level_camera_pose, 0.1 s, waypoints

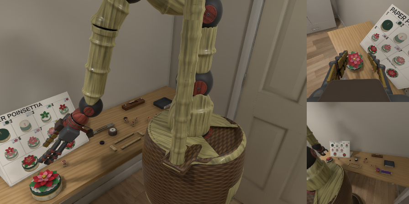R -390 598 676, -68 74 -4, -28 -20 94, 69. Camera 1612, 2 47 88, 100 -4 0
R402649419432574496472480594069

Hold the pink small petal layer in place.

done
